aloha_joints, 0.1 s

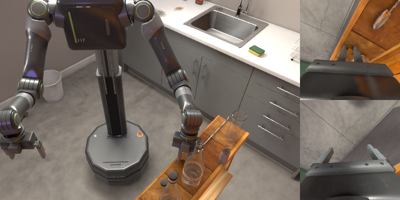R joints 48 11 68 13 -115 8, 641 -234 99, 0 0 -100, 0 100 0, 110. L joints 32 29 70 -146 87 159, 633 385 17, 27 -10 -96, 34 94 0, 22. Torso joints 915. Camera 1189 223 937, -71 3 -71, 3 100 0
[0.554, 0.502, 1.222, -2.556, 1.521, 2.770, 0.20, 0.841, 0.195, 1.189, 0.234, -2.006, 0.143, 1.00, 0.915]

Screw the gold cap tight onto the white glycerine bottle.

[0.556, 0.509, 1.231, -2.550, 1.530, 2.773, 0.00, 0.840, 0.195, 1.189, 0.233, -2.006, 0.143, 1.00, 0.915]
